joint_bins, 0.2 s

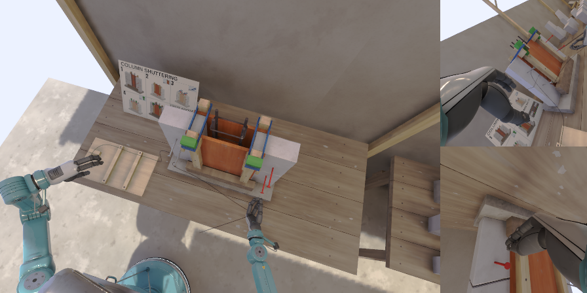R joints 77 84 -75 111 4 -12 -64, 658 -408 146, 98 -9 20, 22 55 -80, 0, tips 14 45 124, 22 50 126, 4 51 124. L joints 76 44 0 122 78 -87 2, 556 237 363, 50 -28 -82, -57 60 -56, 66, tips 15 -6 125, 21 -87 126, 4 -87 126. Torso joints 96. Base. Camera 460 -260 1203, 35 8 -93, 29 -96 2

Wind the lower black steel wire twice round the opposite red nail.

166 130 88 114 162 161 129 0 128 128 128 128 128 128 128 128 128 128 128 128 128 128 128 128 176 128 128 128 128 128 128 128 128 128 128 128 128 128
